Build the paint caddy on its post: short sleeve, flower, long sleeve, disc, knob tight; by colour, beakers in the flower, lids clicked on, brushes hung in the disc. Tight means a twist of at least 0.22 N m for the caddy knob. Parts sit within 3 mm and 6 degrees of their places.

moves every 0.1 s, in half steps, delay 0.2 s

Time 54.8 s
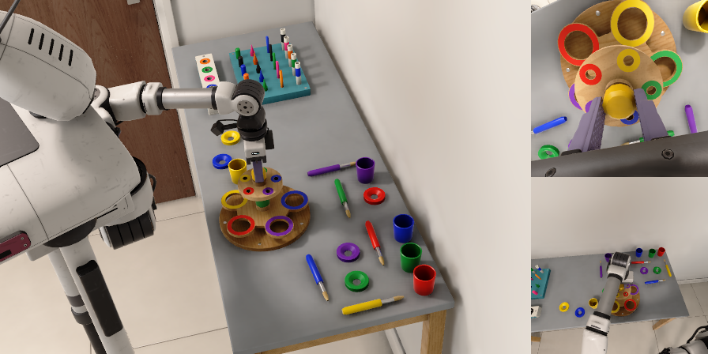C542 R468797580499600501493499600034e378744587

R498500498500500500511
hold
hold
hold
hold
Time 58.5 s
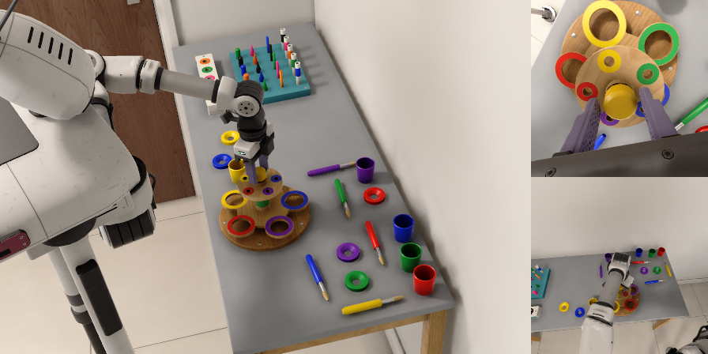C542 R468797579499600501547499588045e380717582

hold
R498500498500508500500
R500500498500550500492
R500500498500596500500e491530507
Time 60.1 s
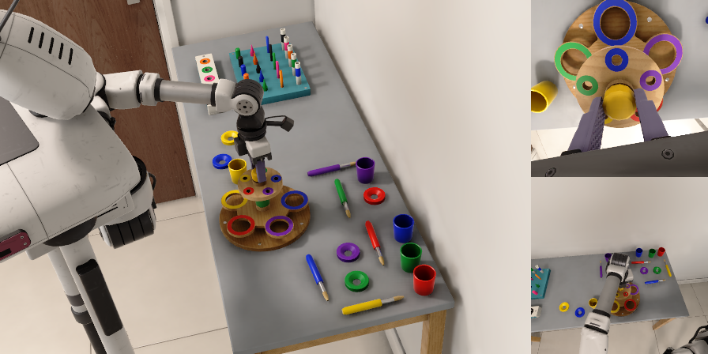C542 R468797580500600500534500406034e377732586

R499500496502628502500
R499500496502628502500e503522505
R499500496500628500500
R498500498500628500500
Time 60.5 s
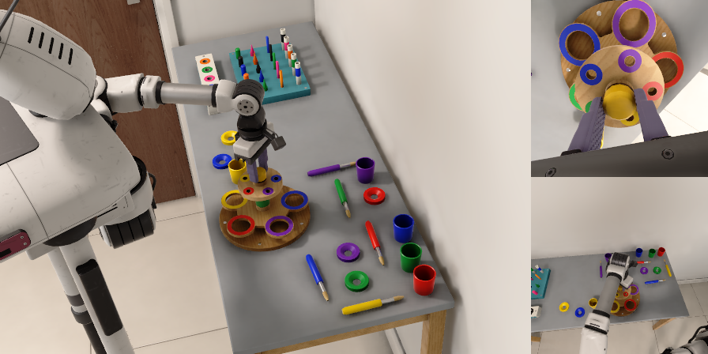C542 R468797580499600500448499415034e377736586

R498500498500630502500
R498500498500630502500
R498500498500628500500
R498500498500628502500
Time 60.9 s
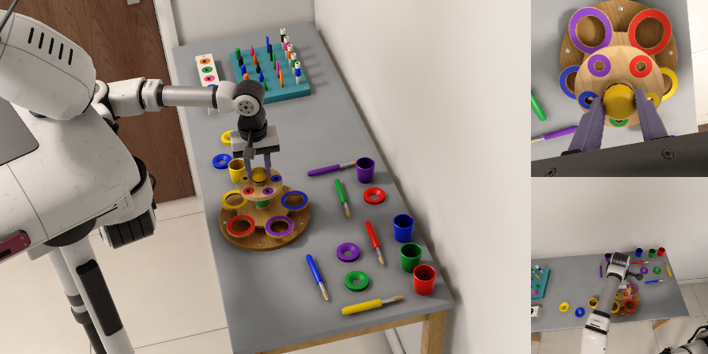C542 R468797580499600500400499498034e378740587

R498500498500628502500
R498500498500628500500
R498500498502628500500e502518500
R498500498502620502500
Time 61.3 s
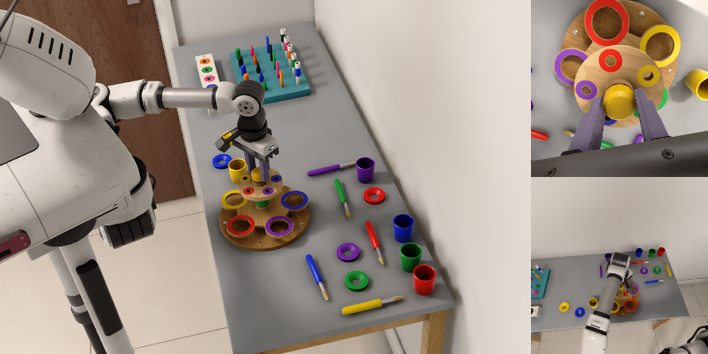C542 R468797580499600501435499576034e378742587

R498498498502578500500
R498498498502534500500
hold
hold
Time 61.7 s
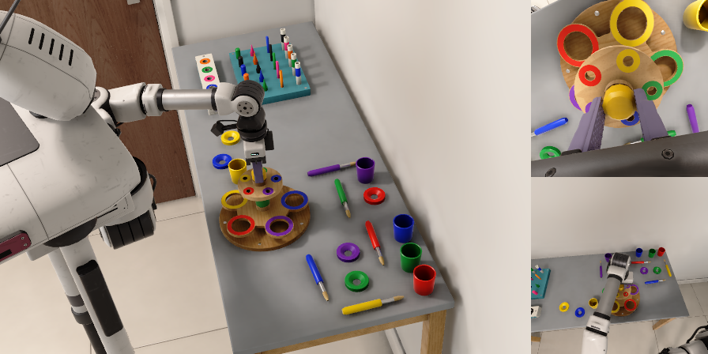C542 R468797580499600501496499600034e378745587

R498498498502500500511
hold
hold
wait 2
R500500502
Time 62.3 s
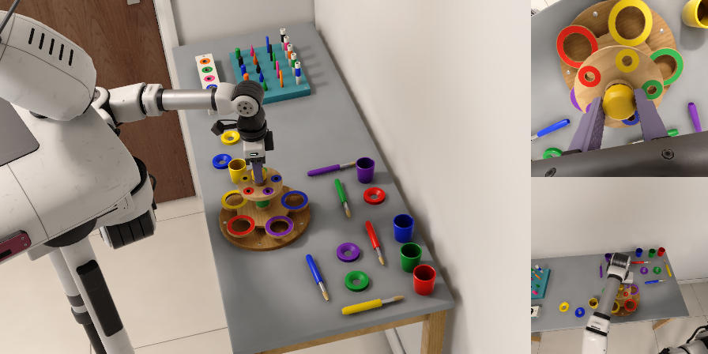C542 R468797580499600501498499600034e378745587

R502502502500494500500
R500500500500454500500
R500500500500412500500
R498500500500388500500
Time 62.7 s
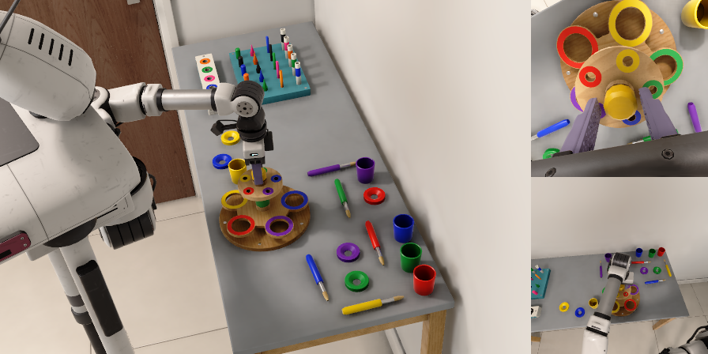C542 R468797579499600502497498600045e378744587

R500500500500384500500
R500500498500384500500
R500500498500384498500e498498500
R500500498500382498500
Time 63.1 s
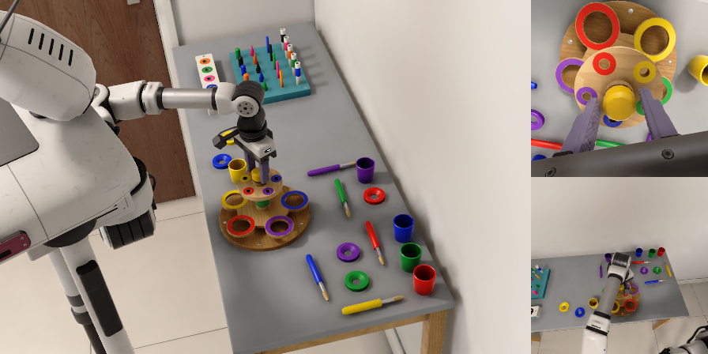C542 R468797579498600502433498574045e378742587

R500500500500382498500
R500500500498382500500
R500500500498384500500
R500500500500384500500
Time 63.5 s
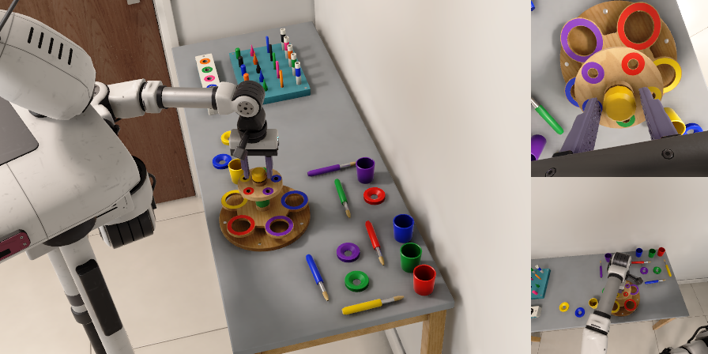C542 R468797579499600501400499501045e378741587

R500500498500384500500
R502500498500382498500
R502500500500382498500
R500500502500382500500
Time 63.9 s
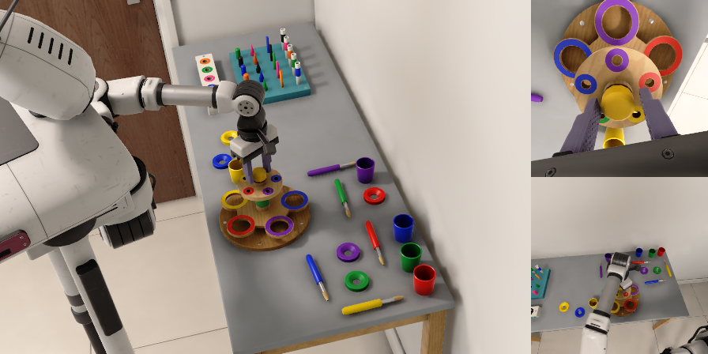C542 R468797579498600500431499427045e378737587

R500500500500384500500
R502500500500384500500
R500500500500384500500
R500500502500382500500e501482496
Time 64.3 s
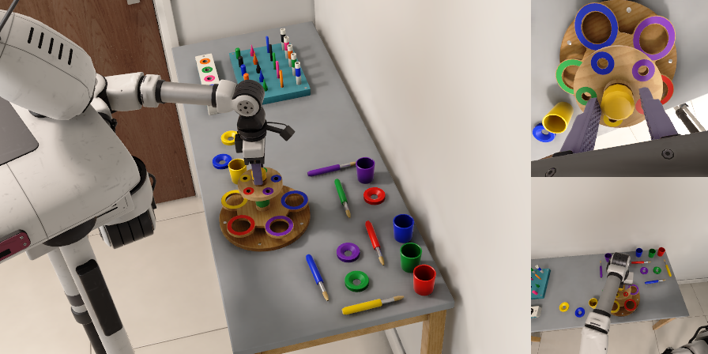C542 R468797579499600500508500400045e378734586

R500500502500382498500
R500500500500384498500
R500498500500384500500
R500500500500384500500e505480497
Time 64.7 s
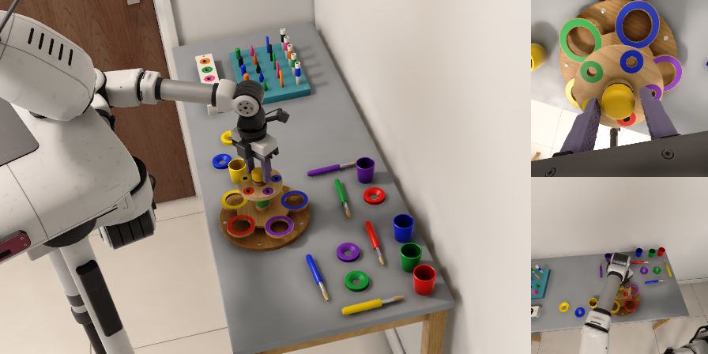C542 R468797579500600500579500438045e378730585

R500500502500382500500
R500500500500382500500
R500500500500382500500
R498500500500384500500
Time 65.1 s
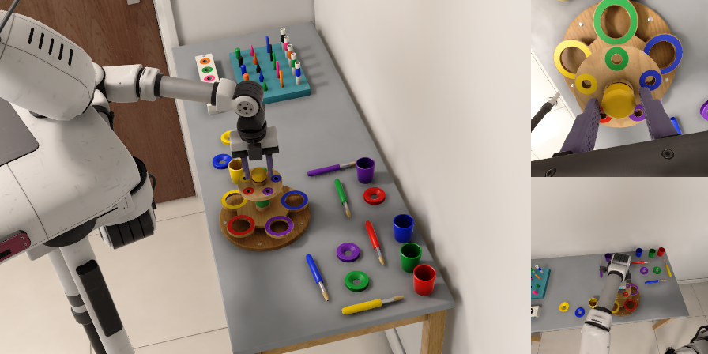C542 R468797579500600501599500516045e378725584

R498500500500392500483
R500500500500430500500e502490498
R500500500500470500500
hold
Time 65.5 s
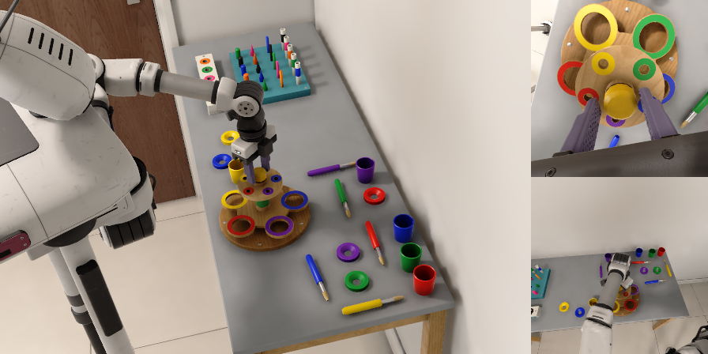C542 R468797579499600501557499582045e379719583

hold
hold
R500500498500508500500
R500500498500548500492
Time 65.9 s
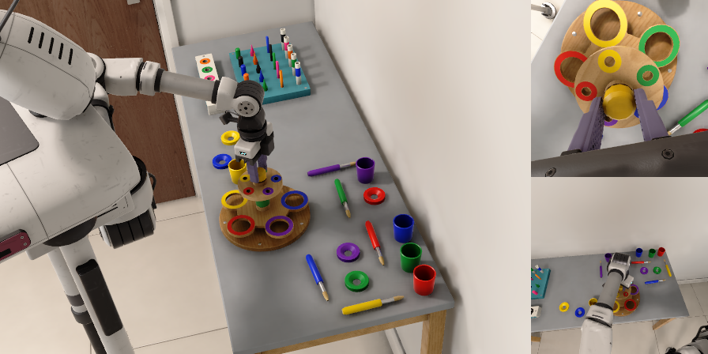C542 R468797580499600501545499589034e380719583

R500500498500590500500
R500500498500614500500
R500500498500618500500
R500500498500620500500
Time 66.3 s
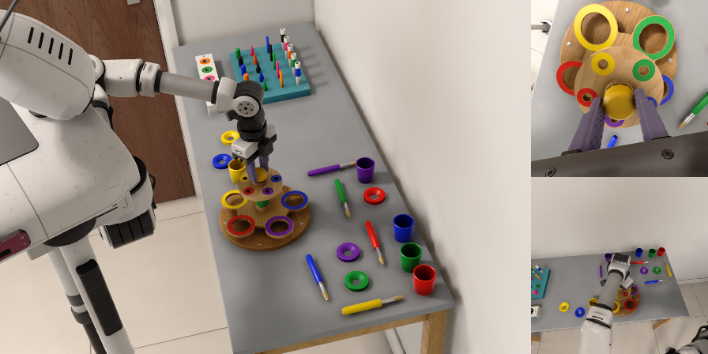C542 R468797580500600501562499578034e379721583

R501500496500620502500
R501500496500620502500e499530508
R501500496500620500500
R501500496500620502500
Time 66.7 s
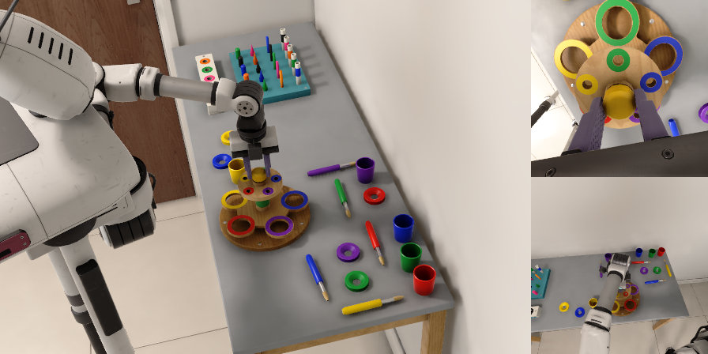C542 R468797580500600501600500497034e378726584

R501500496500620502500
R501500496500618502500
R501500496500618502500
R499500496500620502500e501524504
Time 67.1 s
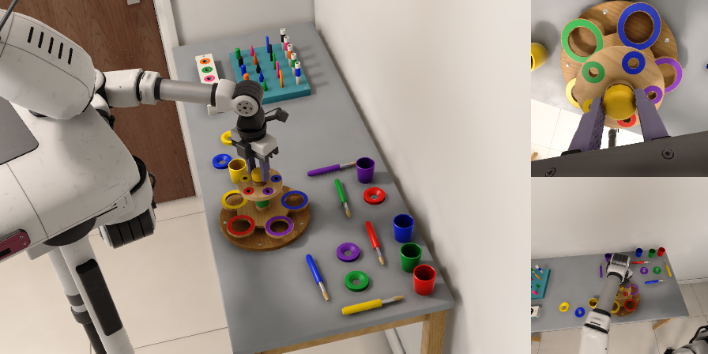C542 R468797580500600500566500425034e377731586

R499500496500620502500
R499500496500620502500
R499500496502620502500
R499500496502620502500
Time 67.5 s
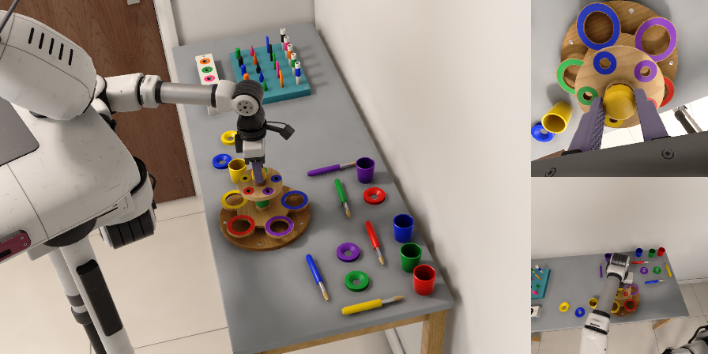C542 R468797580500600500489500401034e377735586

R499500496500620500500
R499500496500620500500
R499500496500620500500
R499500496500620502500
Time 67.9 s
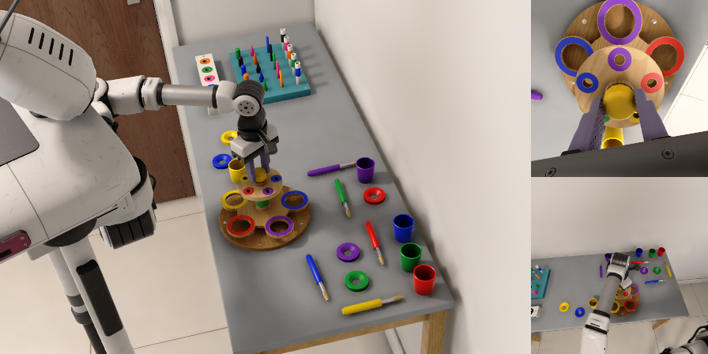C542 R468797580499600500426499433034e378738587

R498500498500620502500
R498500498500620502500e502516502
R498500498500620502500
R498500498500620502500
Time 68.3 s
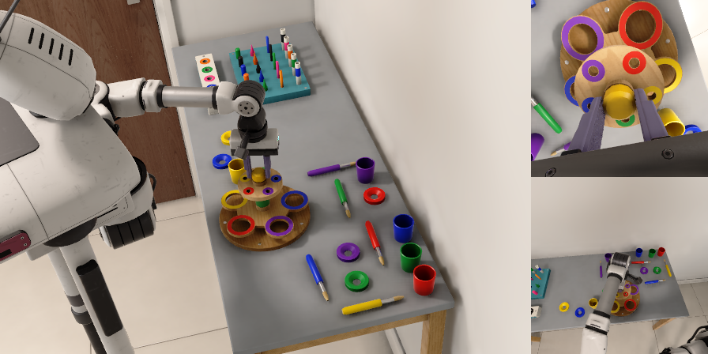C542 R468797580499600501400499509034e378740587

R498500498500620502500
R498500498502620502500
R498500498502612502500
R498500498502574502500
